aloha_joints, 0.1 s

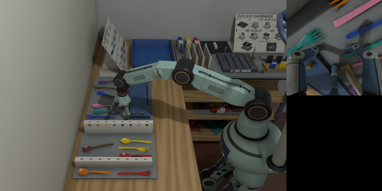R joints 18 63 49 2 62 39, 637 -214 874, 0 0 -100, 54 -84 0, 71, tips 0 -44 146, 38 22 146, -38 22 146. Torso joints 303. Base. Camera 535 915 1973, -1 -76 -65, -100 0 2
[0.316, 1.098, 0.860, 0.032, 1.083, 0.673, 0.50, 0.000, -0.044, 0.146, 0.038, 0.022, 0.146, -0.038, 0.022, 0.146, 0.303, 0.000, 0.000, 0.000]

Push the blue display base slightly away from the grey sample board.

[0.315, 1.104, 0.856, 0.032, 1.080, 0.674, 0.50, 0.000, -0.043, 0.146, 0.037, 0.022, 0.147, -0.037, 0.022, 0.147, 0.303, 0.000, 0.000, 0.000]
